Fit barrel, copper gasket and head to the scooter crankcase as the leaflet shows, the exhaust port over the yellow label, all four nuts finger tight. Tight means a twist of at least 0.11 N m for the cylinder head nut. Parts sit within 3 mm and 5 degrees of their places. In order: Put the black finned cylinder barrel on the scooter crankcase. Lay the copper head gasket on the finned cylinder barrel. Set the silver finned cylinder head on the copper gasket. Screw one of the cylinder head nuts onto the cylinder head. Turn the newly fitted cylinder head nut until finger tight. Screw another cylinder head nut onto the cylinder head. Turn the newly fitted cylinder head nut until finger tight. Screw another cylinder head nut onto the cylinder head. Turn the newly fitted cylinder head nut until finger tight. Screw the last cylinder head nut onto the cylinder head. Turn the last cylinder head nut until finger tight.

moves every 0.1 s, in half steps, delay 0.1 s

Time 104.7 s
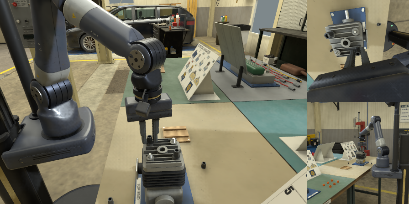C527 R495581353499600501404499473013e434479391

hold
hold
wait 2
R500498500500528500500
R500498500500562500500
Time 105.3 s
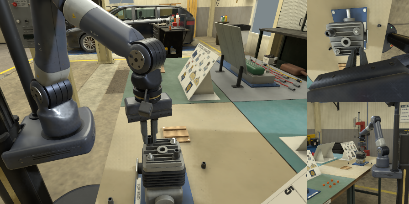C527 R495581353499600501402499481012e434479391

R498498499500588500500
R498498499499604502500
R498498499499614502500
R498500499497616501500
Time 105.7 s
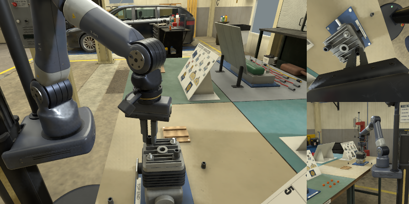C527 R496581353499600501415499553012e434479391

R497500501499616502500
R497500501499614502500
R497500501499614502500
R497500501499614502500
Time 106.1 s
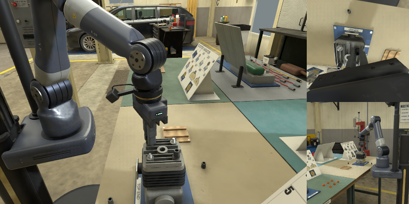C527 R496581353499600500487499599012e435479391

R496500503500614500500
R496500503500616500500
R496500503500616500500
R496500503500616500500
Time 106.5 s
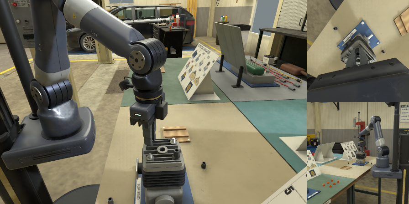C527 R496581352499600501568500574012e435479391

R496500503501616503500
R497500505501614503500
R497500505500614500500
R498500504500614500500
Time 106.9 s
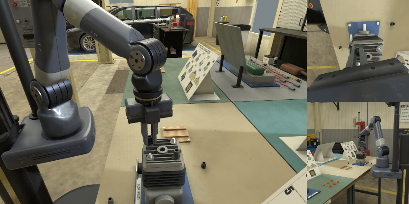C527 R495581352499600501600501495012e435479391

R500500504500616500500
R500500504500616500500
R500500504500616500500
R500500504499614502500
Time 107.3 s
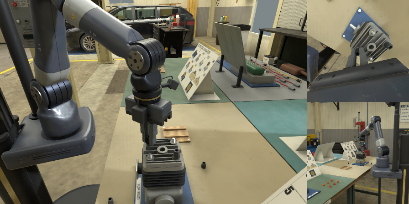C527 R495581352499600501560501420012e434479391

R501500503499614502500
R501500503500608500500
R501500503500582500500
R501500503500552500510
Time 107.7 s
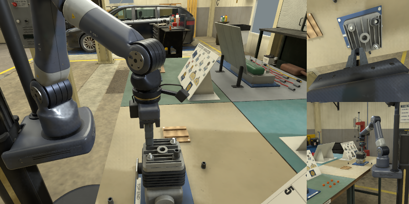C527 R495581353499600501493501400012e434479391

R501498503500528500508
R500498500500506500500
R500500500500478500500
R500500500500452500500
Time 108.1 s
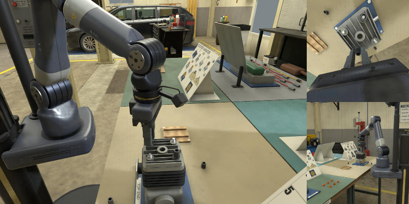C527 R495581353499600501478501402020e434479391

R499500502501420498500
R499500502501396498500
R498498499500388500500
R500498500500386500500
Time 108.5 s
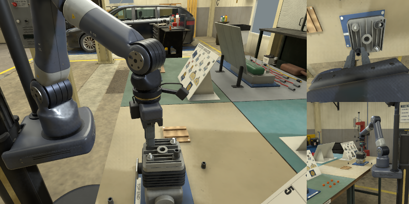C527 R495581353499600501551501414020e434479391

R500500500500386500500
R499500502502384501500
R497500501502384501500
R498500499501386498500
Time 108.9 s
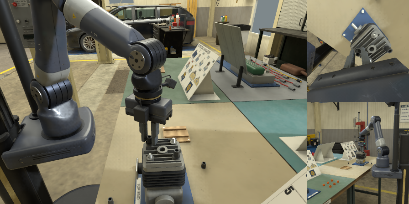C527 R495581353498600501599502485020e435479391

R498498499501386498500
R500498500500384500500
R500500500500384500500
R499500502502384501500
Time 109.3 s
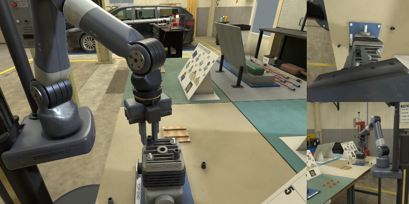C527 R495581353499600501575500566020e435479391

R499500502502386501500
R500500500501386498500
R498500499501386498500
R498498499500386500500
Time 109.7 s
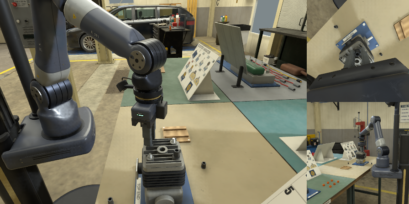C527 R495581353499600501498499600020e435479391

R500498500500386500500
R500498500500386500500
R499500502500386500500
R499500502500384500500
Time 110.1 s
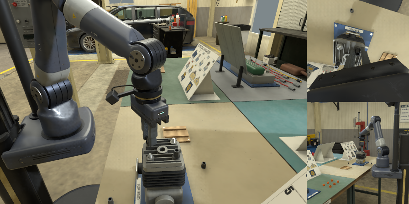C527 R495581353499600500423499563020e434479391

R500500500500384500500
R498498499503390499500
R498498499503410499500
R500500500500436500488
